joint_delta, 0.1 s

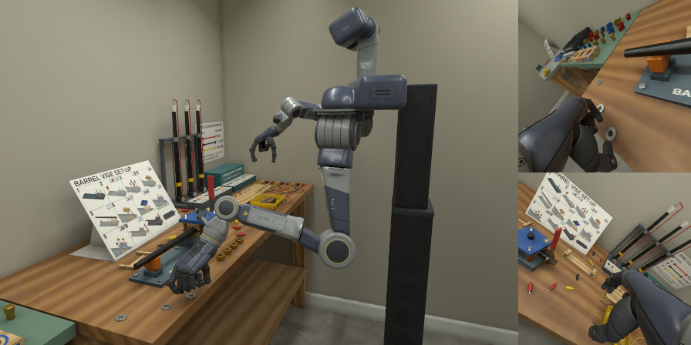R joints 59 96 -77 122 68 -82 65, 442 -184 275, 0 -1 -100, 100 0 0, 69, tips 15 5 125, 24 89 126, 6 89 126, -10 40 66, -21 39 59. L joints 85 14 -69 100 -13 -79 46, 419 428 16, 0 0 -100, -51 -86 0, 23, tips 16 -21 106, 17 -73 107, 6 -44 74, -10 -40 66, -22 -39 59. Torso joints 651. Base. Camera -58 1120 501, 37 -91 -20, -93 -37 -2

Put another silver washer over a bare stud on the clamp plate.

Rt500500500i500500500m500500500r500500500l500500500 L500495499493494509502501m500500500r500500499l500500500 B500500500
